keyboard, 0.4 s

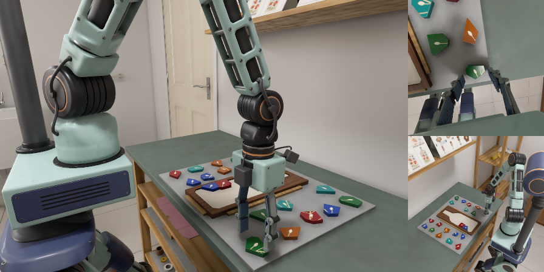R 105 361 485, 0 100 0, 56 0 -83, 67. Base. Camera 419, -1 27 96, 100 3 0

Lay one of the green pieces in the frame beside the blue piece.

> d1 f17 w1
